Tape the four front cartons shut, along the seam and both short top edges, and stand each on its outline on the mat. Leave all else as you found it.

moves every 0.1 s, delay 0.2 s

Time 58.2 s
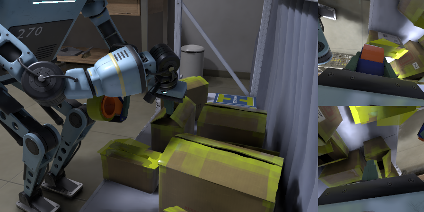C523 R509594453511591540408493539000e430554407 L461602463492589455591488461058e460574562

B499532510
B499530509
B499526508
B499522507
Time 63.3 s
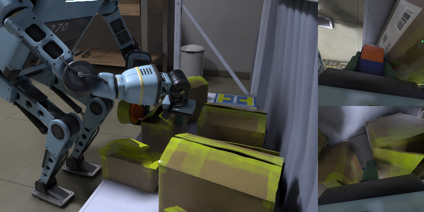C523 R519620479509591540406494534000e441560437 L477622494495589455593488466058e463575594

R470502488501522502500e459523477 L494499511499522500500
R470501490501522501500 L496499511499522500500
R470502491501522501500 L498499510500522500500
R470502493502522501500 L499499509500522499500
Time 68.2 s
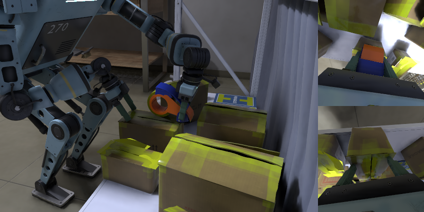C523 R472612485550586493514500599090e382584450 L520607469484599506466500406058e500542536

hold
hold
hold
hold
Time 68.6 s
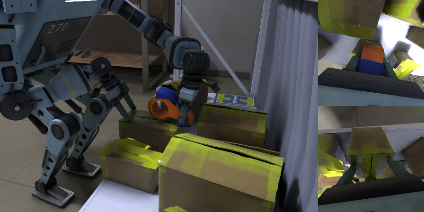C523 R472612485551586493514500599090e382584450 L521609468485599506464500407058e499542534

R493492494501502501460e497500495
R487481486501501500460
R485482475501492497460
R485491467500482496460
R487493463500477496470
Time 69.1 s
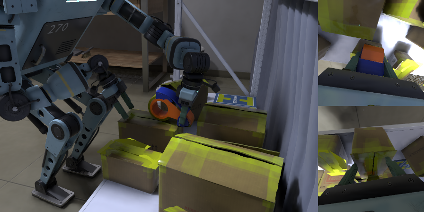C523 R469608483550586492515500599075e380584447 L520610468485599506464500407058e499542534

R492490464501475496500e488473428
R496487466501474497500
R499485470501473498540 L495506502
R507489482502472499540 L485506506
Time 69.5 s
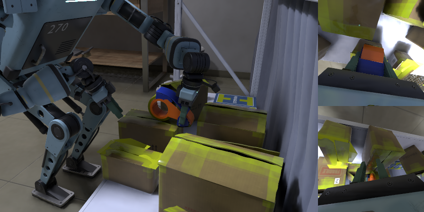C523 R463604468555583510482500598030e371576420 L520610468485599506464500407058e499542535

R517495493503472499540 L473506510
R520498498503471499534 L468507512
R520498498503471499500 L467508512500500502500e500513522
R520498497503471498500 L467508512
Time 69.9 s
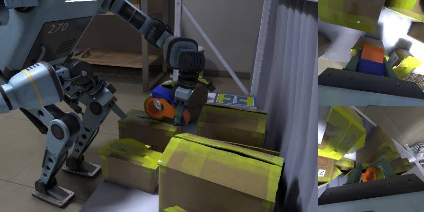C523 R466600460548581534443499582060e377563398 L515609470485599506465500406058e499545539

R519498497503471498500 L467508512
R519497498504471499500 L466508512
R518497498504471499500 L466508512
R517497497503471498500 L467508512
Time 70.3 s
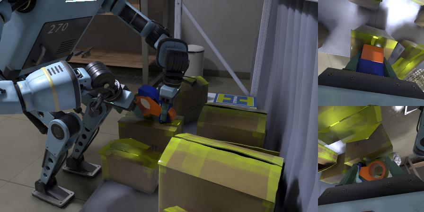C523 R475599459529578555413498549080e391557391 L503609475485599506465500407058e499550548

R517498497503471498500 L466508512500500502500
R518498496503471498500 L466508512
R517500498502473498500 L468508512
R515511511501483499500 L476508509
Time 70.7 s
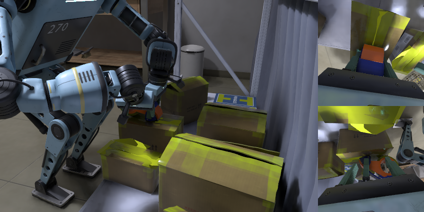C523 R482598457503575567400498507080e409555394 L490609480485599506465500406058e498554554

R513523526 L483508507
R512527531 L487508505
R511525529 L487508505
R509519523 L487508505
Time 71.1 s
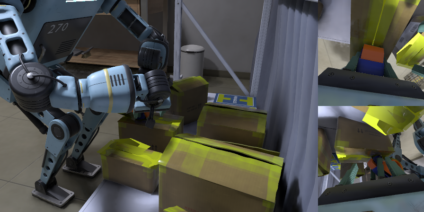C523 R489602462486573567402500480080e424556403 L480609483484599506465500406058e496557557

R506515517 L487508505
R504514509 L488508505
R501514503 L487508505
R500509500 L482509507
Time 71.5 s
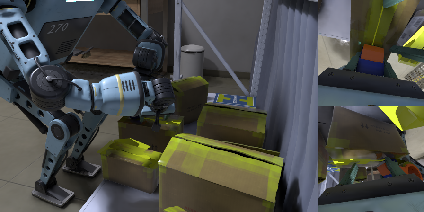C523 R493611473487573567402500480080e429559412 L476609485484599506465500406058e495558558

L477509509501500503500
R499508500499500499500 L481509507503500510500
L488509505506500518500
L493508503507499519500
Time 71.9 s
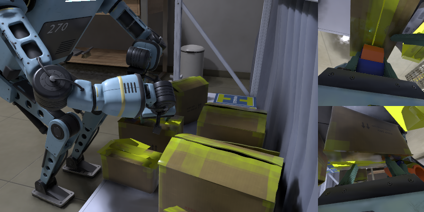C523 R494612473486572568402499480080e429559414 L470609487483598506464500407058e493560559

L493506503506499516500
L491504504505500514500
L492500505504499511500
L495493509501491503500
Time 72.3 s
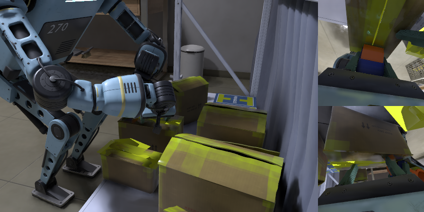C523 R494612473486572568402499480080e429559414 L467609488462591514465500406058e492561557

L500486513499482493500
L503485516499475488500
L504491517500471488500
L504496517501470490500
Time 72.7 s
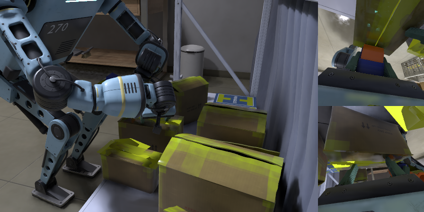C523 R494612473486572568402499480080e429560414 L466606492458590510478501402058e492562563

L503498515502472493500
L503500513502473494500
L505500511501472495500
L506500509501471496500
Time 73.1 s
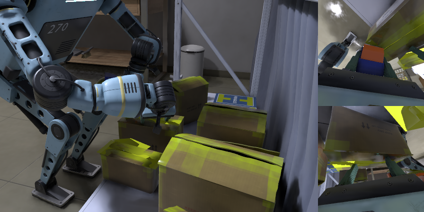C523 R494612473486572568402499480080e429559414 L467603499473596495523502403058e489564577

L506501507502469497500
L507502506502468499500
L507502505501469500500
L507502504501469499500
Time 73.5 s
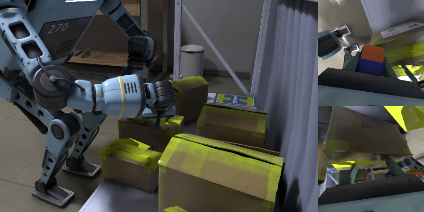C523 R494612473486572568402499480080e429559414 L469603503485598488564500423058e484566585

L507501503501472499500
L505500502500483500500
hold
hold
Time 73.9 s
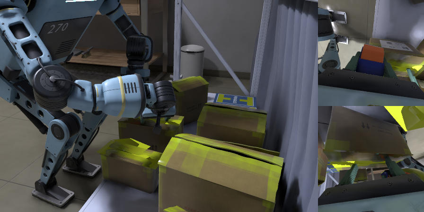C523 R494612473486572568402499480080e429559414 L473604505493599485592500460058e478570588

hold
L500500500499500500500
L500501500
R500508500499500500500 L500507499
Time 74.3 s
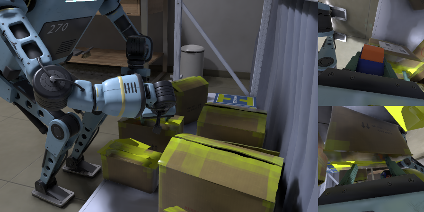C523 R494612473486572568402499480080e429559414 L473604505494599484594500465058e478570588

R500507500 L500514499
L500515500
L500513499
L497508490
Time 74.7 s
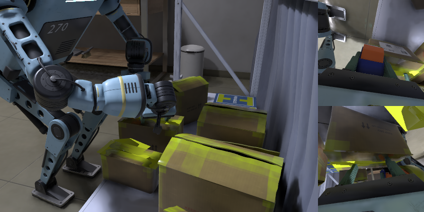C523 R494612473485572568402499480080e430559414 L473608505494598484594500465058e477570589

L493508481
L491508475
L491508475
L491508475
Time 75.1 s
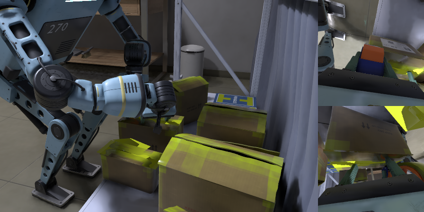C523 R494612473486572568402499480080e430559414 L471609499494598483594500465058e476572585

L491508475
L491507475
L490508475
L490508475
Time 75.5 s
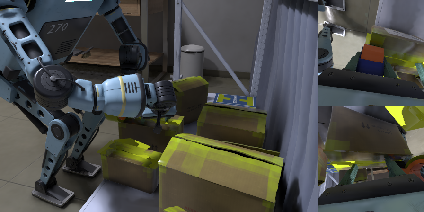C523 R494612473485572568402499480080e430559414 L467609488494598483594500465058e474574573

L491508477499500500500
L494509484492500503500
L497509492484500506500
L498509497482500507500
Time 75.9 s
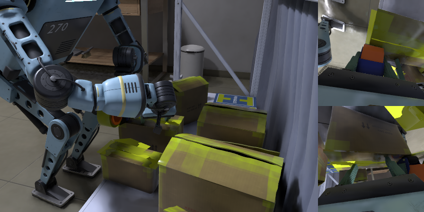C523 R494612473485572568402499480080e430559414 L463609477493598480594499465058e472575563

L498507495484500506500
L498504494488500505500
L498500495490500504500
L502490508500500500500
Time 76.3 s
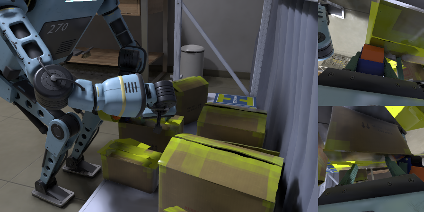C523 R494612473485572568402499480080e430559414 L462609477485590459594500465058e470577573

L508480523510500496500
L514481537514500495500
L518490545513500496500
L519494549511500496500
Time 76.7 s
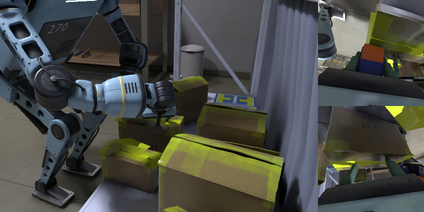C523 R494612473485572568402499480080e430559414 L465603483487592464593499465058e472576576

R498505498498502500500 L521495546510500496500
R492494492499506499500 L531496528508500498500
R484483485499512499500 L542498507505500499500
R480482488500522499500 L547498493
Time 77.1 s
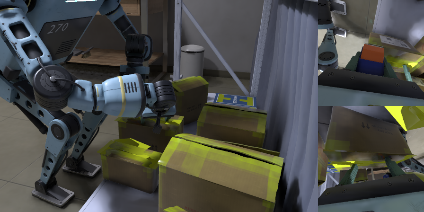C523 R493612473487573567402499482080e429559414 L473601502493598480593499464058e478570586

R477489496500529500500e447505472 L548499487501500499500
R480494500501532500500 L548499484
R485496500501532500500 L547499484
R491498500501532500500 L546499482
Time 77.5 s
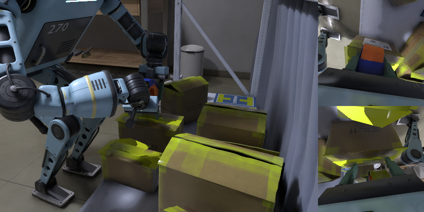C523 R484606469512574567402500517080e411561402 L494601499493599484593500464058e486566583

R497500500500533500500 L545499480
R501503500500533501500 L541500477
R504504501501530500500 L535502476
R506506509500518500500 L521503485
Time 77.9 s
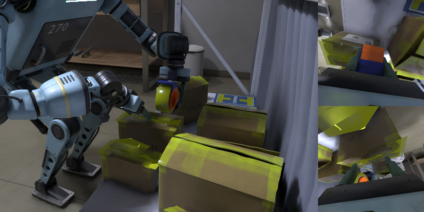C523 R481605469543573553422500563080e393565400 L514601490493599484593501464058e493561573

R508509517500506500500 L507503497
R507512518500501500500 L501504503
R505513515 L501504503
R503514509 L501504503
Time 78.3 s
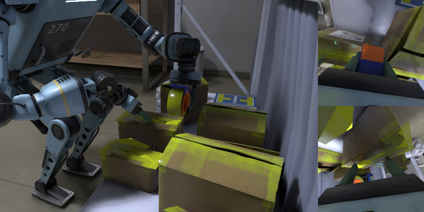C523 R484608474554573542438500579080e389573410 L522602486494598484593500464058e496558565

R501514503 L501504504
R499509500
L500501500
hold
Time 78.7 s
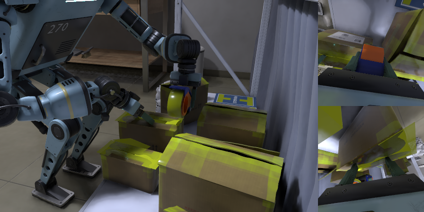C523 R486612477555572542439501579080e390575415 L522604487494599484593500464058e496558566

hold
R498508499499500502500 L499507499499499500500
R498508499 L498515497
R498508499499500502500 L498516498
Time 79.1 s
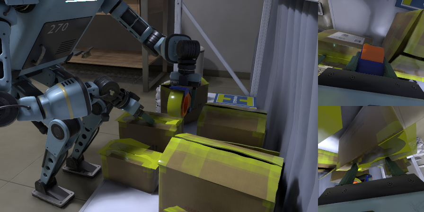C523 R486612477556572542439502579080e389575415 L522605487494598484593500464058e496558566

L499512497
L496508490
L493508481
L490508475
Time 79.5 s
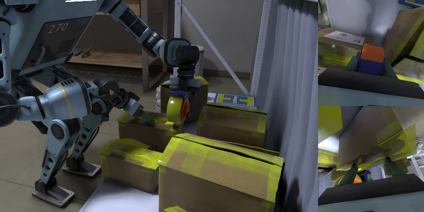C523 R486612477556572542439502579080e389575415 L521609485493598483594500465058e494560565

L490508475
L490508475
L490508475
L490507475
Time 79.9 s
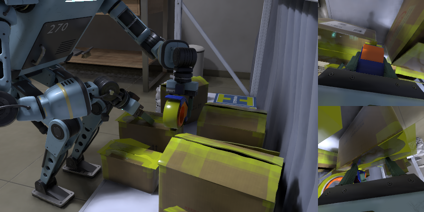C523 R486612477556572542439502579080e389575415 L517609475493598483594500465058e493560557

L490508475
L490508475
L490508476499499500500
L493509483491499503500
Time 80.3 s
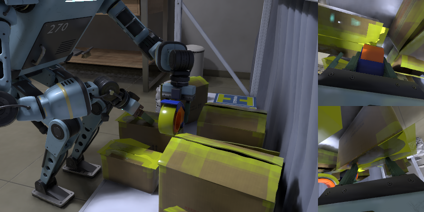C523 R486612477556572542439502579080e389575415 L513609464493598483594500465058e491558547

L496509491483500506500
L498509497482500506500
L498507496484500505500
L497504494487500505500
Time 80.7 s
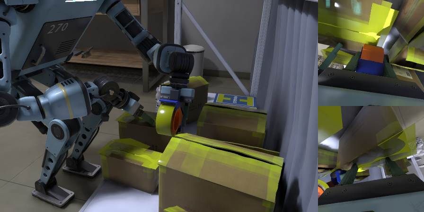C523 R486612477556572542439502579080e389575415 L511609458488594467594500465058e489560546

R498507499 L497499495490500503500
R496497494499500503500 L501489505499500500500
R494486488499501504500 L506477518509499496500
R494477485499503503500 L511473530513500495500e518485512
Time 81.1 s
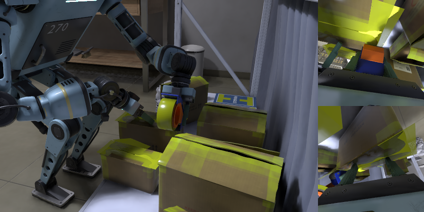C523 R485612477556572542439502579080e389575415 L511608458483588455594500465058e487564552

R492477483499506504500 L514479539511500497500e517487519
R491479481498509505500 L516483543509500497500e514490524
R490480480497510505500 L515484542509500497500
R489481479496510506500 L515483542509500497500
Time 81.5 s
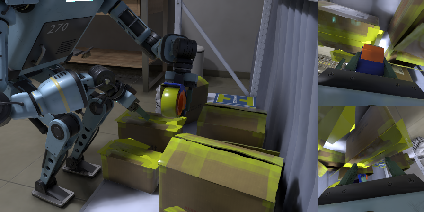C523 R482603470554576536444499583080e388573411 L516598472489595470594500466058e493559557

R490483480497510506500 L514484539509500498500
R495489488498506503500 L509490524505500499500
R498497496499502501500 L503497508
hold
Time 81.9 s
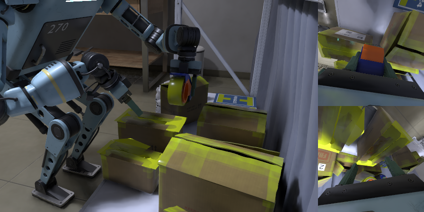C523 R478595461552582525457500591080e387571408 L522592489494598483594500465058e498555567

L500500500500500500500
R504498500 L498499503500501500500
R522489499502498500500 L491497515499507499500
R541479499503497501500 L483496528497514498500
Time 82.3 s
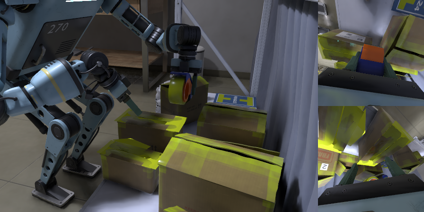C523 R477595461552582524458500591080e387571408 L522592489494598484594500465058e498555568

R548477501504497501500 L480496535497517498500
R548480503504497501460 L479496535497517499500
R548487507504497501460 L479496534497517499500
R550492513503497500460 L479496535498517498500
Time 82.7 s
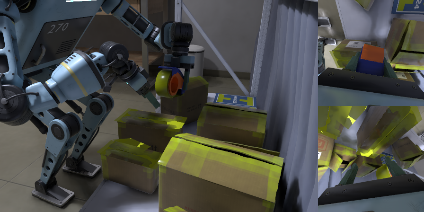C523 R495587461550581530455495589079e402570409 L515590502494598482585496447058e497555581

R552499519503497500460 L479495535498517498500
R553503523503497501460 L479495535497518498500
R552506525503497501460 L479496535497517498500
R547506523503498500500 L481496533498516499500
